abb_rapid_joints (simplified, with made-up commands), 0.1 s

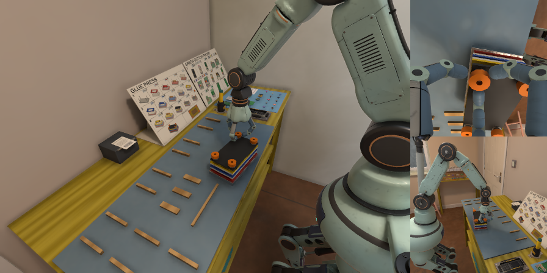R joints 15 18 117 5 36 -169, 395 -109 92, 1 0 -100, -87 49 0, 35, tips 0 -26 133, 22 12 132, -22 13 132. Torso joints 243. Base. Camera 160 536 575, 43 -70 -58, -87 -49 -5
MoveAbsJ [14.9,18.5,116.6,4.7,35.8,-169.3], v10, fine, tool0;
g_MoveTo 34.5;
Set_thumb [0.0,-25.6,132.7];
Set_index [21.6,12.2,132.5];
Set_middle [-21.9,12.7,132.3];
Set_torso [243.3];
Set_base [0.0,0.0,0.0];

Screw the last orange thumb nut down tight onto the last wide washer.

MoveAbsJ [14.9,18.5,116.6,4.7,35.8,-169.9], v10, fine, tool0;
g_MoveTo 34.3;
Set_index [21.4,12.2,132.4];
Set_middle [-22.1,12.7,132.3];
